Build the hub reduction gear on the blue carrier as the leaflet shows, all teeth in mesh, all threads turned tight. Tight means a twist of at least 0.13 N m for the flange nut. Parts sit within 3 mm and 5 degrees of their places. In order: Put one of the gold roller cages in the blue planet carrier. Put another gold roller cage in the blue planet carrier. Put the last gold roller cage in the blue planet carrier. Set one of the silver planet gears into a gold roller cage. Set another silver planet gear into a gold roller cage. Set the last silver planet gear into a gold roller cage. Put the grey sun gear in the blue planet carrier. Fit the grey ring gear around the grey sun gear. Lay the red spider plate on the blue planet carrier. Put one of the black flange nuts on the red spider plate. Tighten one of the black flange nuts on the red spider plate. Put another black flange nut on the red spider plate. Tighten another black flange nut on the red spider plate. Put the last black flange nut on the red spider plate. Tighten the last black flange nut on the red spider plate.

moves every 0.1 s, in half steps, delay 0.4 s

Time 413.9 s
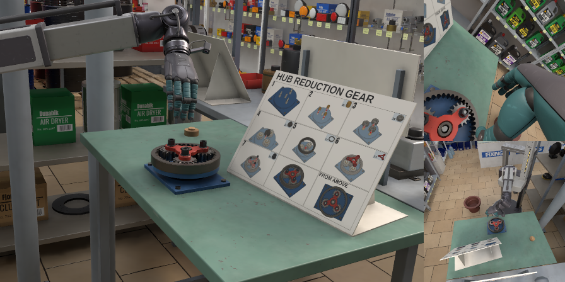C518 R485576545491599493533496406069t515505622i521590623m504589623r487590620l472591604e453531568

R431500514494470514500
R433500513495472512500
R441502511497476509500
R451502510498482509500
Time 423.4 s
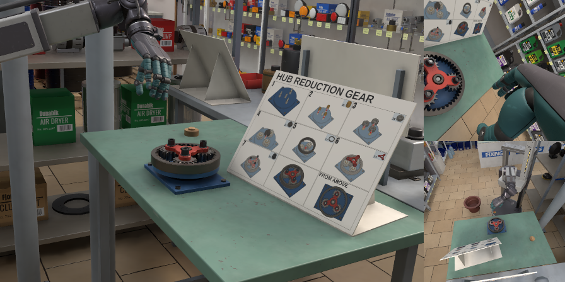C518 R464568550482596478573499432067t515508622i521593622m504587623r487588620l472588605e429525570

R494500500499498502500i500497501
hold
R501500498
hold
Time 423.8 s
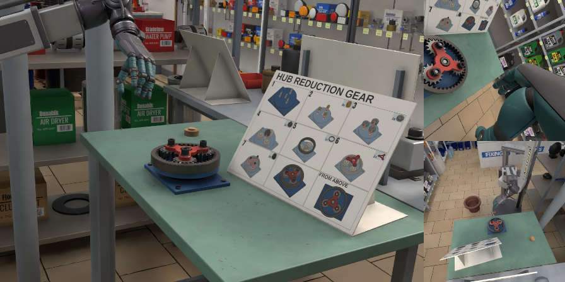C518 R455568552480594474578499437071t515505622i521593622m504590623r487590620l472590604e419527572

hold
hold
hold
hold
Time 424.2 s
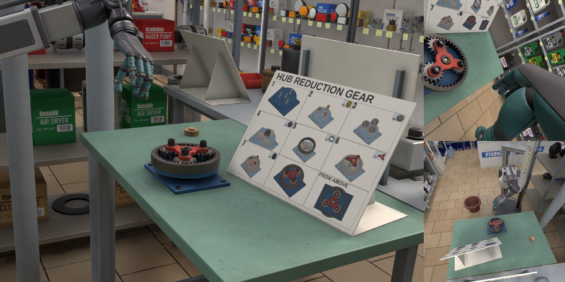C518 R454568552479594473578500438070t515505622i521590623m504590623r487590620l472590604e418527572

hold
hold
hold
hold
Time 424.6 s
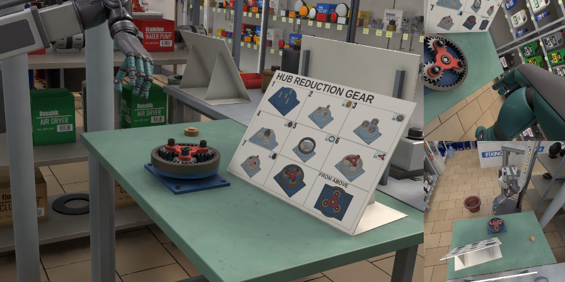C518 R454568552479594473578500438070t515505622i521590623m504590623r487590620l472590604e418527572

hold
hold
hold
hold
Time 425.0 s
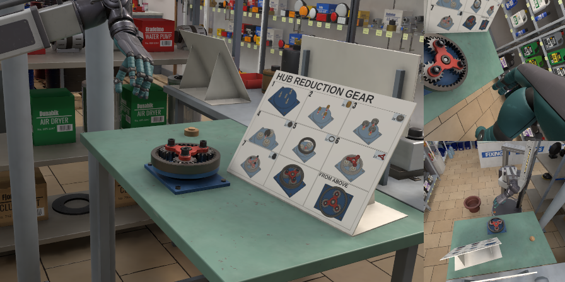C518 R454568552479594473578500438070t515505622i521590623m504590623r487590620l472590604e418527572

done
